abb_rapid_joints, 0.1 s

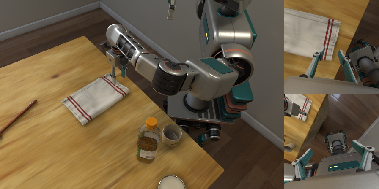R joints 151 4 -95 83 -74 119 -141, 341 39 358, 0 0 -100, 0 -100 0, 144. L joints 119 38 -111 99 -103 99 -14, 560 233 68, 1 1 -100, -65 -76 -2, 55. Torso joints 254. Camera 416 988 877, 1 -63 -78, -99 -9 6
T_ROB_R: MoveAbsJ [151.3,4.0,-95.0,82.6,-73.8,119.5,-141.0], vmax, fine, tool0;
T_ROB_R: g_MoveTo 143.9;
T_ROB_L: MoveAbsJ [118.8,38.1,-111.2,98.9,-102.9,99.0,-14.5], vmax, fine, tool0;
T_ROB_L: g_MoveTo 54.5;
Set_torso [253.8];

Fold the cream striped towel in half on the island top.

T_ROB_L: MoveAbsJ [116.2,34.6,-111.9,98.0,-106.1,96.4,-10.0], vmax, fine, tool0;
T_ROB_L: g_MoveTo 47.5;
